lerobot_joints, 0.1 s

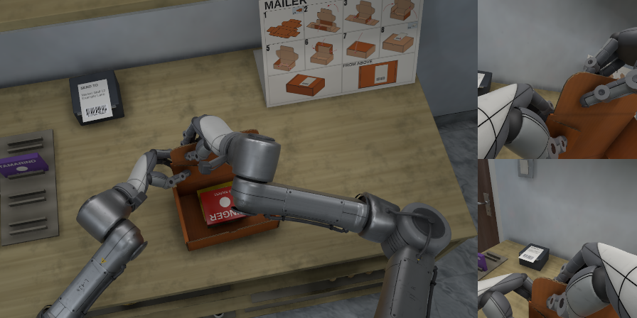R joints 50 45 -47 119 41 -67 78, 660 -59 247, 3 47 -88, 99 8 8, 0, tips 18 44 134, 23 58 135, 7 57 134, -11 56 131. L joints 31 22 -38 108 30 -52 77, 652 -42 169, 0 -82 -58, -100 1 -1, 2, tips 18 -45 131, 24 -63 134, 7 -63 134, -11 -63 132. Torso joints 754. Base. Camera 162 -68 1298, 40 -8 -91, -20 -98 0
{"right_j1.pos": 50.2, "right_j2.pos": 45.0, "right_j3.pos": -47.3, "right_j4.pos": 118.5, "right_j5.pos": 40.7, "right_j6.pos": -67.1, "right_j7.pos": 78.2, "right_grip.pos": 0, "right_thumb_x.pos": 17.5, "right_thumb_y.pos": 44.2, "right_thumb_z.pos": 133.6, "right_index_x.pos": 23.1, "right_index_y.pos": 57.6, "right_index_z.pos": 135.1, "right_middle_x.pos": 6.7, "right_middle_y.pos": 56.9, "right_middle_z.pos": 134.5, "right_ring_x.pos": -11.4, "right_ring_y.pos": 55.8, "right_ring_z.pos": 131.0, "left_j1.pos": 31.5, "left_j2.pos": 22.1, "left_j3.pos": -37.9, "left_j4.pos": 108.5, "left_j5.pos": 30.0, "left_j6.pos": -51.9, "left_j7.pos": 76.8, "left_grip.pos": 2, "left_thumb_x.pos": 18.0, "left_thumb_y.pos": -45.4, "left_thumb_z.pos": 130.6, "left_index_x.pos": 24.2, "left_index_y.pos": -63.5, "left_index_z.pos": 134.1, "left_middle_x.pos": 6.7, "left_middle_y.pos": -63.2, "left_middle_z.pos": 133.6, "left_ring_x.pos": -11.5, "left_ring_y.pos": -63.0, "left_ring_z.pos": 131.5, "t1.pos": 754.3, "forward.pos": 0.0, "left.pos": 0.0, "turn_left.pos": 0.0}

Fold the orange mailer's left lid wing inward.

{"right_j1.pos": 49.9, "right_j2.pos": 44.6, "right_j3.pos": -47.7, "right_j4.pos": 118.2, "right_j5.pos": 40.3, "right_j6.pos": -67.0, "right_j7.pos": 78.4, "right_grip.pos": 0, "right_thumb_x.pos": 18.1, "right_thumb_y.pos": 74.3, "right_thumb_z.pos": 118.6, "right_index_x.pos": 21.3, "right_index_y.pos": 40.1, "right_index_z.pos": 126.7, "right_middle_x.pos": 6.1, "right_middle_y.pos": 49.1, "right_middle_z.pos": 130.7, "right_ring_x.pos": -11.2, "right_ring_y.pos": 50.0, "right_ring_z.pos": 128.2, "left_j1.pos": 31.6, "left_j2.pos": 21.7, "left_j3.pos": -38.2, "left_j4.pos": 108.1, "left_j5.pos": 30.0, "left_j6.pos": -51.8, "left_j7.pos": 76.8, "left_grip.pos": 0, "left_thumb_x.pos": 14.4, "left_thumb_y.pos": -57.4, "left_thumb_z.pos": 126.0, "left_index_x.pos": 22.7, "left_index_y.pos": -51.8, "left_index_z.pos": 129.6, "left_middle_x.pos": 6.2, "left_middle_y.pos": -56.6, "left_middle_z.pos": 131.0, "left_ring_x.pos": -11.5, "left_ring_y.pos": -57.4, "left_ring_z.pos": 129.8, "t1.pos": 753.9, "forward.pos": 0.0, "left.pos": 0.0, "turn_left.pos": 0.0}
